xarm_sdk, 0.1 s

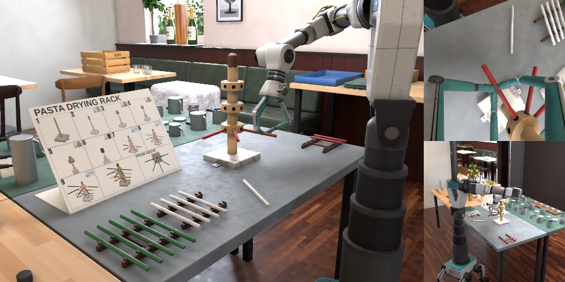R 353 -182 98, 14 32 -94, 98 6 17, 4, tips 0 -5 166, 13 8 167, -5 2 167. Base. Camera 172 1029 470, 27 -92 -29, -96 -28 -1
arm.set_servo_cartesian([353.1, -182.4, 98.0, 169.8, -17.5, 96.8])
arm.set_gripper_position(21)
arm.move_thumb(0.0, -5.3, 166.3)
arm.move_index(12.9, 7.6, 167.0)
arm.move_middle(-5.1, 2.0, 166.7)
base.move(0.0, 0.0, 0.0)

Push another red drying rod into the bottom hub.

arm.set_servo_cartesian([356.3, -183.4, 97.9, 169.8, -17.6, 96.8])
arm.set_gripper_position(0)
arm.move_thumb(0.0, -0.4, 163.6)
arm.move_index(6.1, 3.7, 164.1)
arm.move_middle(0.7, -0.7, 163.7)
base.move(0.1, -0.1, 0.0)
